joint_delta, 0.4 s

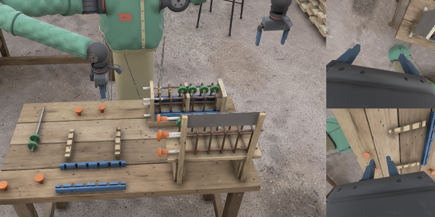R joints 115 46 -112 117 -77 78 -20, 676 -164 196, 0 1 -100, 100 -5 0, 32. L joints 12 105 0 114 108 -95 23, 556 605 330, 0 0 -100, 0 -100 0, 110. Torso joints 612. Base. Camera 1837 -66 1154, -73 10 -68, 13 99 2

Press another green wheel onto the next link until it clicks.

R492579472480470506406500 L500499499500499500499500 T501 B500500500
